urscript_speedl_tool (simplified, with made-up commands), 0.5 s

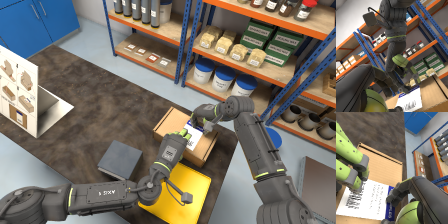R 173 614 376, 8 99 -10, -62 13 77, 31, tips 15 24 125, 24 70 126, 7 70 126, -10 40 66, -21 39 60. L 104 593 305, 37 67 64, -28 74 -61, 25, tips 15 -25 124, 24 -66 125, 6 -65 125, -10 -41 66, -21 -39 59. Base. Camera 702, 6 81 59, 100 -7 0

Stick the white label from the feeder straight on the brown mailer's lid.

right: speedl(in_tool([0.020, -0.009, -0.019, 0.00, 0.00, 0.00]), a=5)
right: rq_move(164)
right: set_thumb([0.000, 0.000, 0.000])
right: set_index([-0.001, -0.002, -0.001])
right: set_middle([0.000, 0.000, 0.000])
right: set_ring([0.000, 0.000, 0.000])
right: set_little([0.000, 0.000, 0.000])
left: speedl(in_tool([-0.112, -0.073, -0.058, -0.34, 0.01, 0.08]), a=5)
left: rq_move(194)
left: set_thumb([0.000, 0.000, 0.000])
left: set_index([0.000, 0.000, 0.000])
left: set_middle([0.000, 0.000, 0.000])
left: set_ring([0.000, 0.000, 0.000])
left: set_little([0.000, 0.000, 0.000])
set_base([0.000, 0.000, 0.000])
